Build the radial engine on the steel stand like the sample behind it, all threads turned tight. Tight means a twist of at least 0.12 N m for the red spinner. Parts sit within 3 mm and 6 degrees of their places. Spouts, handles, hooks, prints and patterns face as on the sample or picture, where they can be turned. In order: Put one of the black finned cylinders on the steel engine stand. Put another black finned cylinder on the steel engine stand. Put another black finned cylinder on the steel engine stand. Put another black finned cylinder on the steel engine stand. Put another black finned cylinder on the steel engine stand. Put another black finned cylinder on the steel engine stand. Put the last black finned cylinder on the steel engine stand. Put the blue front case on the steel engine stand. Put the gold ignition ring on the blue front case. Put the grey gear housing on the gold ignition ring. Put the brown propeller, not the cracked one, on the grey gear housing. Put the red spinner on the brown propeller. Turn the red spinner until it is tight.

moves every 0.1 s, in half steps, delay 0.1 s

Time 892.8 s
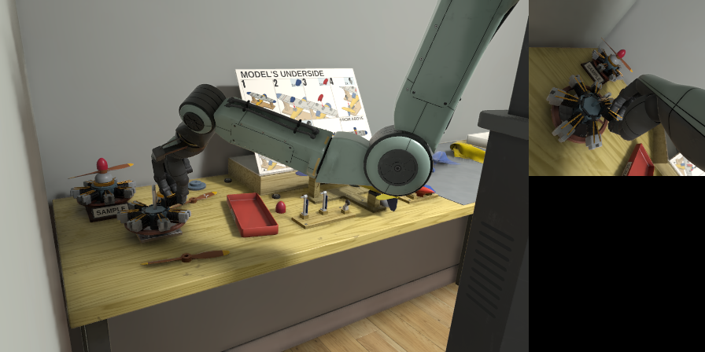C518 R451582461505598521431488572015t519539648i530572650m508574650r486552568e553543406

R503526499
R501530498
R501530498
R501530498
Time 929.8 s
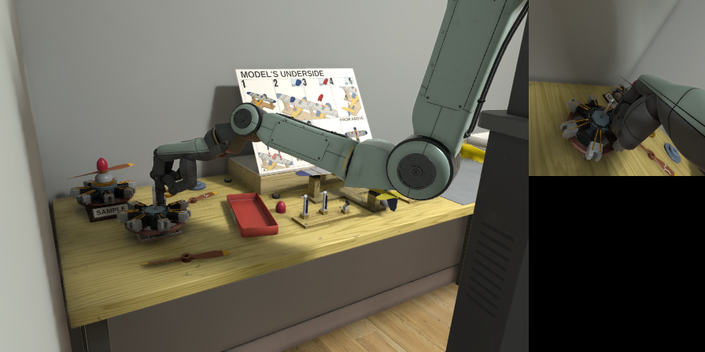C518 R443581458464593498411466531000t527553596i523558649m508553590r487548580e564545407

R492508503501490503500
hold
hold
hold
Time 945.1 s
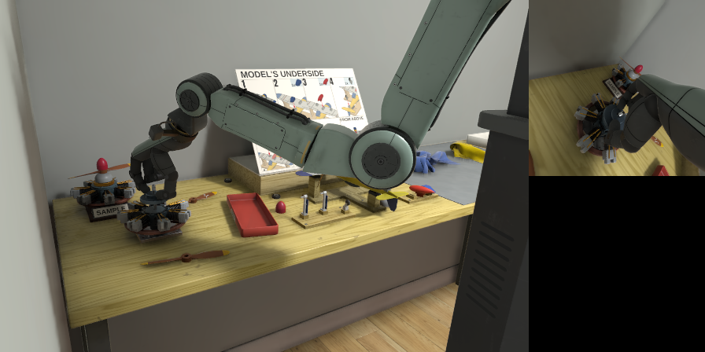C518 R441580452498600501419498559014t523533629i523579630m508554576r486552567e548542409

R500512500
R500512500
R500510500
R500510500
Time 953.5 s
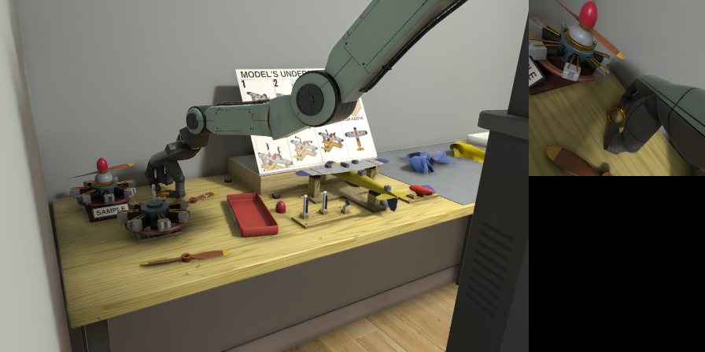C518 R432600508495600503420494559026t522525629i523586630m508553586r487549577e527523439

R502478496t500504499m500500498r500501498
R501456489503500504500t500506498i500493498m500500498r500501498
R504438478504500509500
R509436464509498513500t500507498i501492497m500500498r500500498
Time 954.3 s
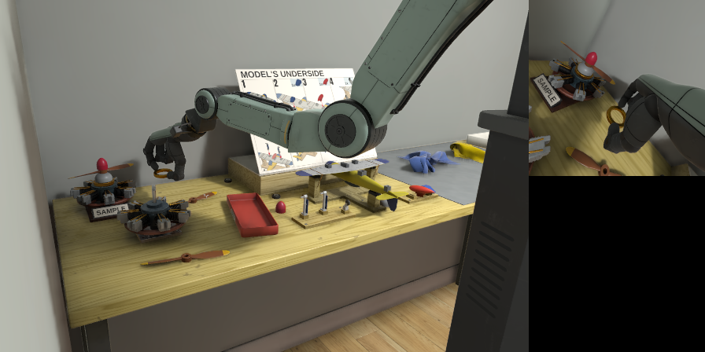C518 R434581497482597513421478558025t522526629i522587631m508553582r487550572e541536426

R515462403501500512500t500509498i502488496m500501498r500501499
R514470400496498503500
R513480399493498496500t500510497i502488495m500500498r500501498
R511488403489500490500
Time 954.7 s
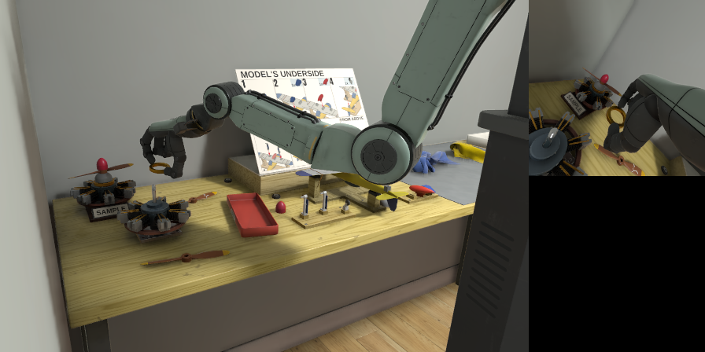C518 R437572477473595515424470557025t522526629i522586631m508554579r486551571e552542413

R509496411487500480500t500512497i502486495m500500498
R505502424486500475500
R503508441487500476500i502486494m500501498r500501499
R500518460491500482500
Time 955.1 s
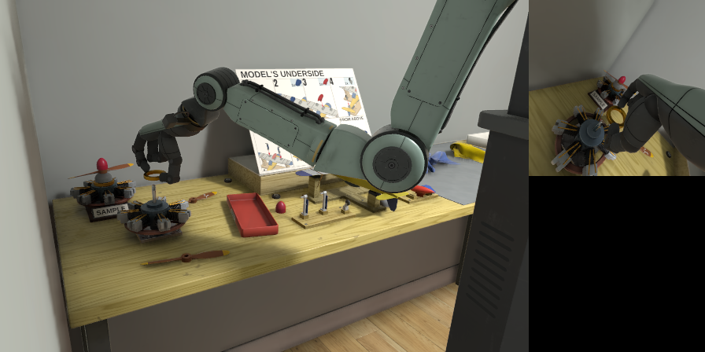C518 R440571457485599507421484559025t522526629i522586631m508553577r486551569e552543409

R501538480
R501546494
R500538500
R500524500
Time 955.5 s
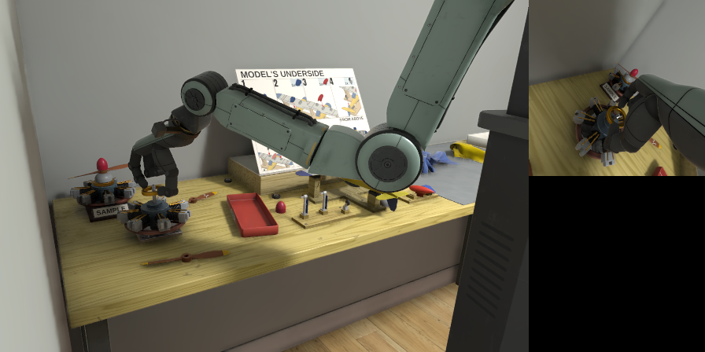C518 R441578452493600503420492560025t522526629i522586631m508554576r486552568e551543408

hold
R500502500
hold
hold
hold
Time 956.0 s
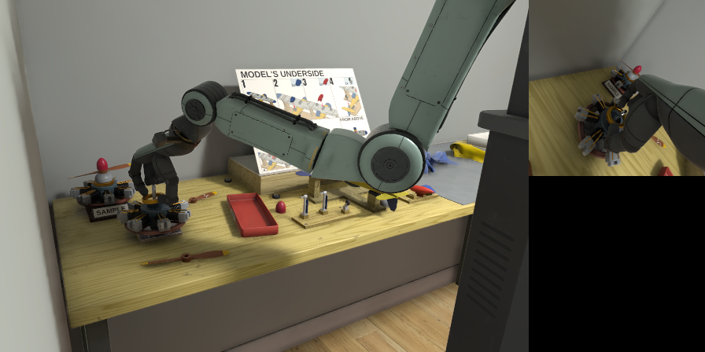C518 R441581452492600503420492560025t522526629i522586631m508554576r486552568e552543408

hold
R502500501498500504500
R502502501498500508500
R503504499501500512500
R504504500501500512500
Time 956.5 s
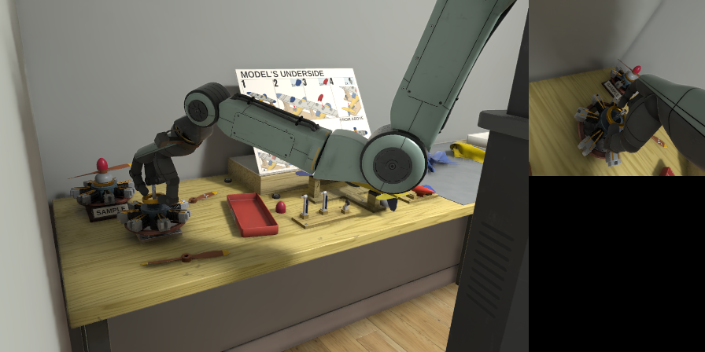C518 R441582452490599502420490560025t522526629i522586631m508554576r486552568e553543407

R504504500500500509500
R500502500499500506500
R500506500
R500508500
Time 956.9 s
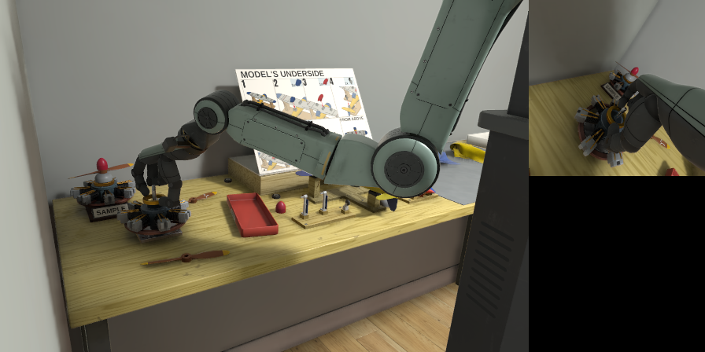C518 R441582452483598502421485560025t522526629i522586631m508554576r486552568e557544406

R500508500
R501508498
R501508498
R500506500
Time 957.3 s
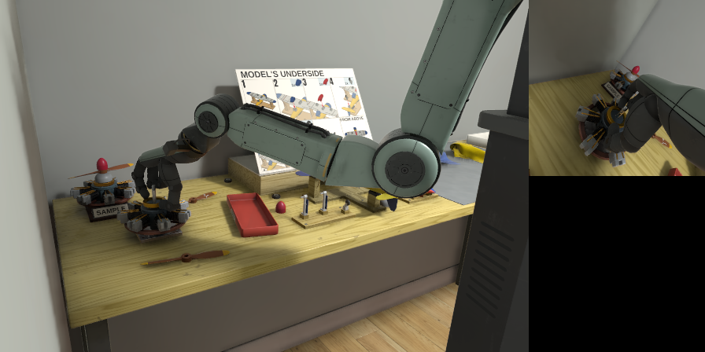C518 R441584452482598502421485560025t522526629i522586631m508554576r486552568e557544406

hold
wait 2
Rt500507498i502491496
Rt500501500i500498500
Rt500499500i500501500
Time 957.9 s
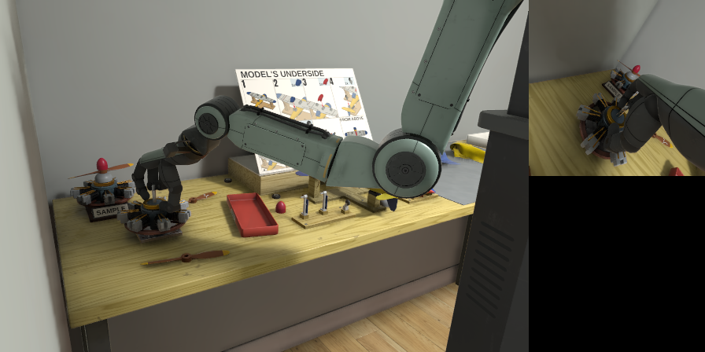C518 R441585452483598502421485560025t522526629i522586631m508554576r486552568e557544406

hold
Rt500498500i500501499
Ri500502500
Rt499497501i499503500
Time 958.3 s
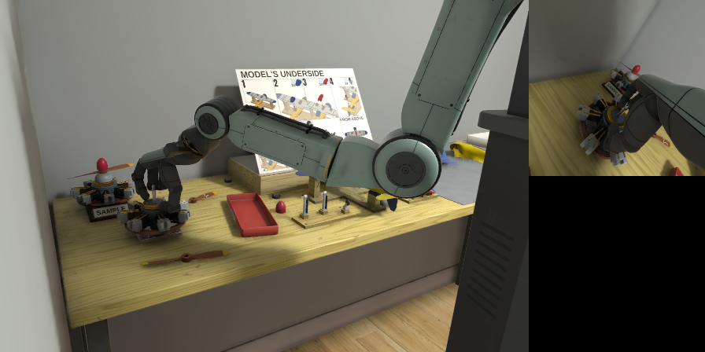C518 R441585452483598502421485560026t522525628i522587631m508554576r486552568e557544406

Rt499497502
R500502500t499496502i500501500
hold
R502500501
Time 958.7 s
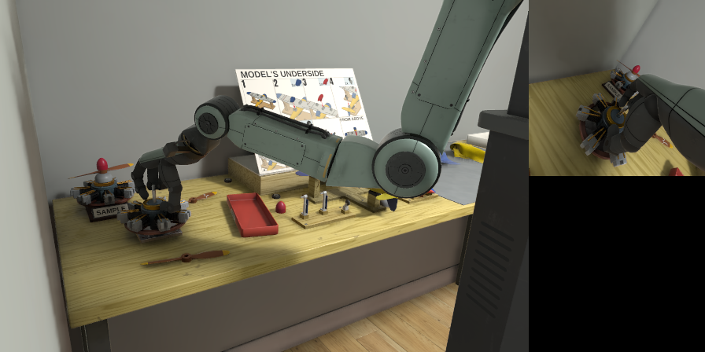C518 R441584452482598502421485560030t522523629i522590631m508554576r486552568e557544406

R506492501
R516482508501500503500
R537476525503502504500t500501500i500501500m500499503r500499502
R562478542504504504500t500502499i500500499m500499507r500498506
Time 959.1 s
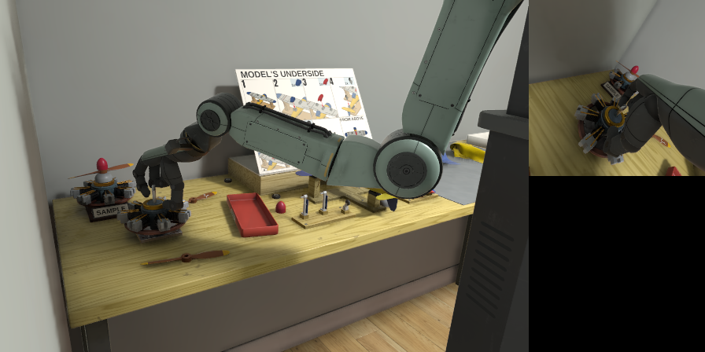C518 R442583452482598502421485560032t522521630i522590631m508554576r486552568e558545406

R579484553507504508500m500500507r500499506
R587488555509504509500t500501499m500500507r500499506
R591490555509504504500m500500506r500498505
R592492553510504503500m500499505r500498504
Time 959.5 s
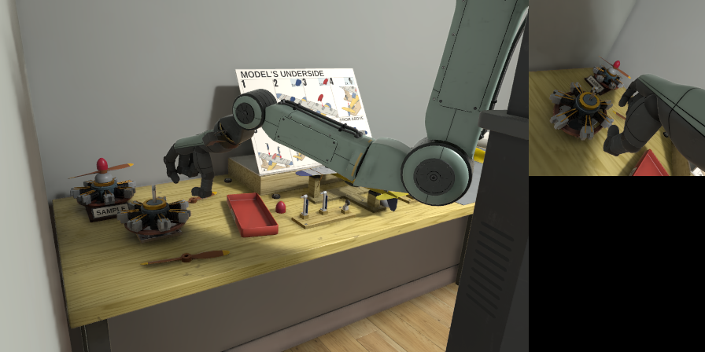C518 R456579462478597507424478561030t522522629i522590630m508553583r486550574e571546402

R593494551510504503500r500499503
R594496549508504502500m500500502
R595496547507506499500
R597496544504506496500
